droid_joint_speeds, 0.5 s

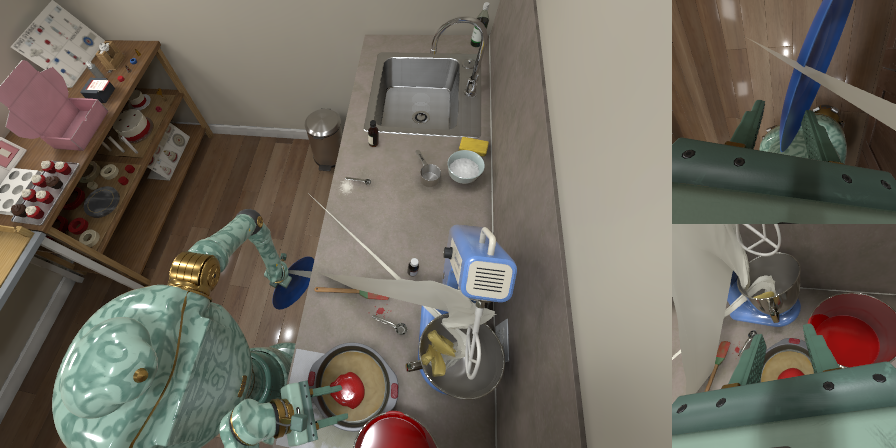R joints 108 25 -89 125 78 -93 111, 461 13 1266, 75 34 -57, 41 -91 0, 46. L joints 2 58 -79 79 52 -41 -49, 31 438 644, -27 9 -96, 92 -27 -28, 46. Torso joints 429. Base. Camera 557 25 2130, -19 43 -88, 98 19 -12

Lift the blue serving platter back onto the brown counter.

[0.00, 0.00, 0.00, 0.00, 0.00, 0.00, 0.00, 0.58, 0.00, -0.08, -0.01, -0.14, 0.02, 0.07, -0.07, 0.58, 0.000, 0.000, 0.000, 0.000]
